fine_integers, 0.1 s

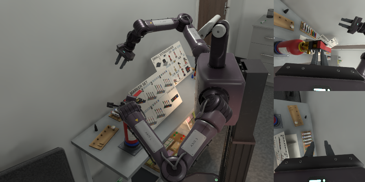R 592 -307 393, 51 2 -86, 74 -51 43, 34. L 467 23 335, 9 -89 -45, -27 -46 85, 8. Base. Camera 235 1041 1084, 16 -83 -54, -99 -14 -7
59239,-30695,39333,24402,13996,6857,3391,46722,2265,33544,20362,-2213,2666,762,0,0,0

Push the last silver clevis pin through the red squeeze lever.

59244,-30689,39333,24400,13997,6850,3391,46747,2268,33553,20354,-2209,2666,2262,-8,-7,3
